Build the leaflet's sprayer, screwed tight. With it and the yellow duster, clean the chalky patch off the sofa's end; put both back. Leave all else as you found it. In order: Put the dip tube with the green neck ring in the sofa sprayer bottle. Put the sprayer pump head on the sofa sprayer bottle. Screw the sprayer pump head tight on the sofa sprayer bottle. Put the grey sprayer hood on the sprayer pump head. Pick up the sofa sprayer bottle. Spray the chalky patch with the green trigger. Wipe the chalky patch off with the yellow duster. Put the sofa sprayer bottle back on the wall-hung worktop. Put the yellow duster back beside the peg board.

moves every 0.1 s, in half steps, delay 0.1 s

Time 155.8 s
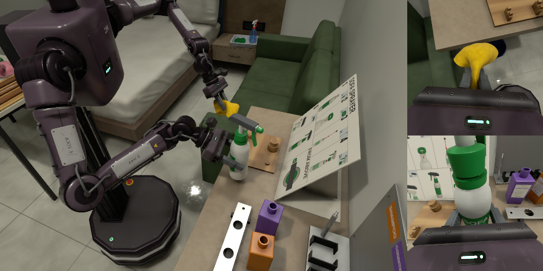C542 R531647378586541471467501405059e418629341 L520662475540585465431503428017e452568553

R539508478501508498500 L537460484499522517500
R530512483498504499500 L552468478503508515500
R521512487498504499500e516500508 L564474473505498512500
R511514493 L574480470508490509500
R503514497 L581484468509484508500
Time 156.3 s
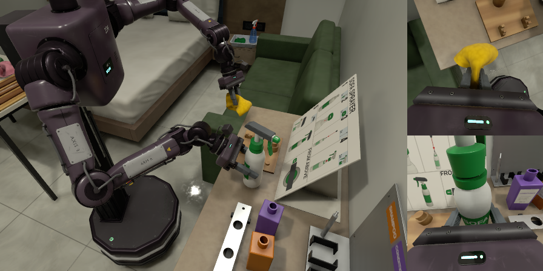C542 R539650373585540466462501407059e421630344 L533655469527589465427495432017e461564543

R498510499 L581488468509478508500
R497504500 L578492471509476505500
L573494475507478504500
L568496478507480504500
L559502482507480504500
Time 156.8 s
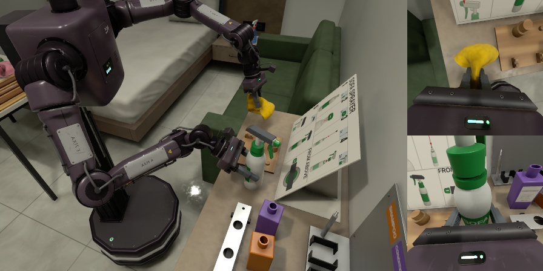C542 R539653373585540466463501407059e421630344 L555653461527594477440497420017e475564519

L550508484507482501500
L532520490506488499500
L517534496503492500500
R496500502500500500500 L506546502
L500550503
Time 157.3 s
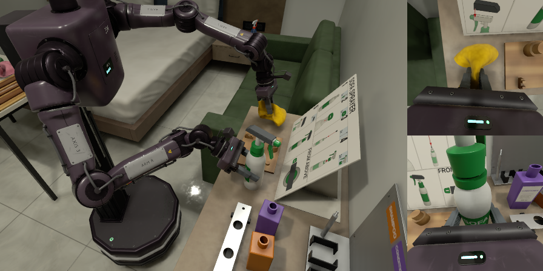C542 R539653373585540466463502407059e421630344 L566661458527595484449500414017e479572495

L497542503
L493528502
L493514502
hold
hold
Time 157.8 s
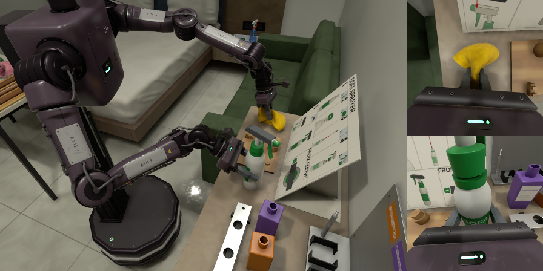C542 R539653373585540466463502407059e421630344 L566666458528595484449501414017e478577492

hold
hold
R500500500500500500531 L492510501500500503540
L492510501500500503540
L492510501502500501540
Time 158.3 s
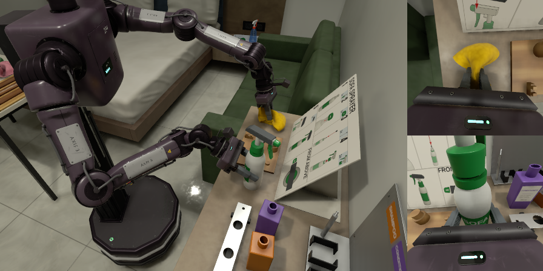C542 R539653373585541466463501407059e421630344 L566666458528595484449500414017e478577492

L490510502502498501540
L492510504500498503540
L495504503502500501540
L493500502500500500540
L490498502500500500540
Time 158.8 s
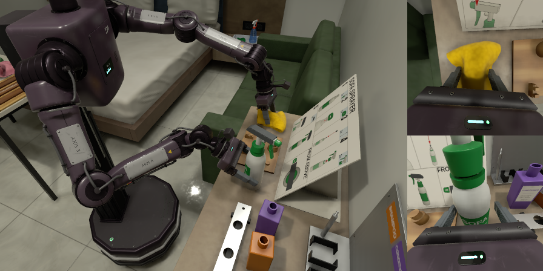C542 R539653373585541466463501407090e421630344 L566668458527595484449500414078e478578491

L492498504500500500527
hold
R497496503 L495496503
R486492507500498500500 L488480505
R477484512500494500500 L481460507
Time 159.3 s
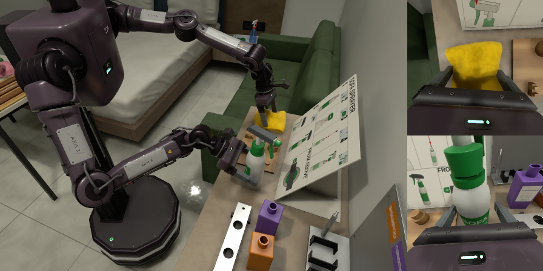C542 R538652373585541467463501407090e421630344 L565666458527595485449500414105e478576494

R465478518500492500500 L474440512
R458472520501492498500 L469428513
R455472520500490500500 L469422513
R457472521498490499500 L470426511e491448539
R458474520498490499500 L477442509
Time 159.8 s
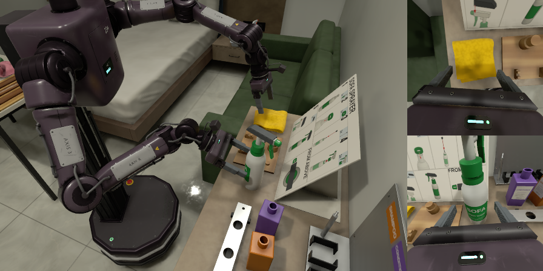C542 R529646378587541474471502404090e416628339 L559650461527595484449501414105e478565507

R458474520500490500500 L484462507
R466480516500492500500 L489482504
R477484512
R489492507500498500500 L499498502
hold
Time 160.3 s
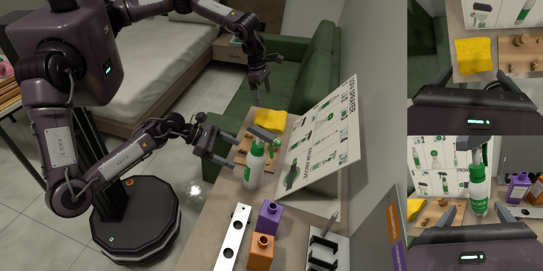C542 R520641382589541480477502403090e411625335 L556643462527595484449500414105e476558512

hold
R497498500
hold
hold
hold
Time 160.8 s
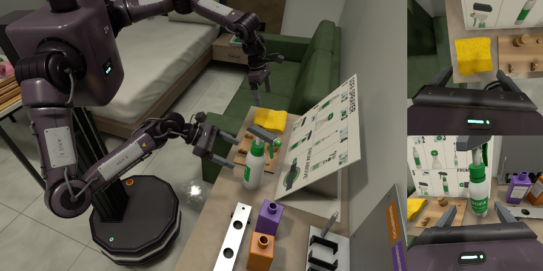C542 R520641382589541480477502403090e411625334 L556643462527595484449500414105e476558512

hold
hold
hold
hold
hold
